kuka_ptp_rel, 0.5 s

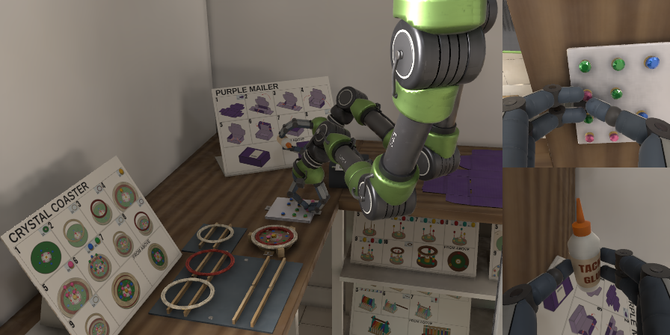R joints 37 2 108 31 -88 -56, 579 -382 932, 90 38 -21, 18 12 98, 26, tips 0 -22 145, 12 21 146, -12 22 146. L joints -55 21 78 -31 -74 -127, 449 -205 796, 0 0 -100, 100 -6 0, 0, tips 0 8 130, 12 -11 131, -12 -7 130. Torso joints 598. Base. Camera -30 1235 1546, 38 -84 -38, -92 -39 -5

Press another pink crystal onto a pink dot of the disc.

R: GRIP(11.5)
L: PTP_REL {A1 -0.02, A2 0.04, A3 1.50, A4 0.22, A5 -1.33, A6 -0.81}
L: SET_thumb({thumb_x 0.0, thumb_y -1.7, thumb_z -0.1})
L: SET_middle({middle_x 0.0, middle_y 1.4, middle_z -1.2})
